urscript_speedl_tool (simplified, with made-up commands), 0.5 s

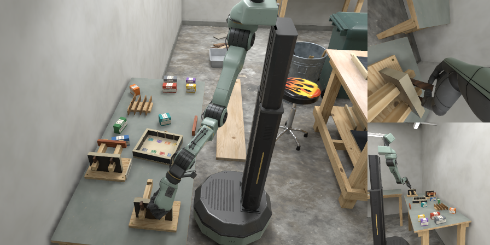R -135 1081 788, -64 74 21, -4 24 -97, 6, tips 22 37 129, 25 73 130, 8 53 80, -13 50 71. Base. Camera 1237, 0 62 78, 100 0 0

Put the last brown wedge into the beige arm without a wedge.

speedl(in_tool([0.002, 0.000, -0.007, 0.07, -0.26, 0.03]), a=5)
rq_move(255)
set_thumb([0.000, 0.000, 0.000])
set_index([0.000, 0.000, 0.000])
set_middle([0.000, 0.000, 0.000])
set_ring([0.000, 0.000, 0.000])
set_base([0.000, 0.000, 0.000])
